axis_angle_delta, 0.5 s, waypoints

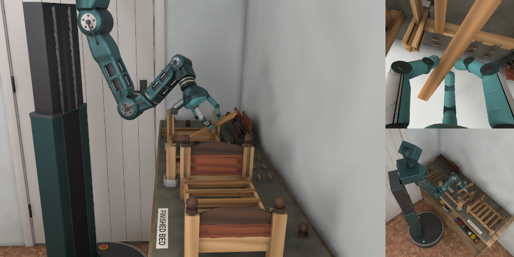R 542 9 210, 54 20 -82, -11 98 16, 23, tips 0 -28 153, 15 9 150, -13 8 151. Base. Camera 863 -1206 580, -30 91 -30, 95 32 2

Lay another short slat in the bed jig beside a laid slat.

position: -4.6 0.7 -7.4; rotation: -0.46 0.75 0.47 34.6; gripper: 0.8; thumb: 0.0 1.3 -0.5; index: -0.1 -0.6 -0.1; middle: 0.3 -0.8 -0.3
base: 0.0 0.0 0.0
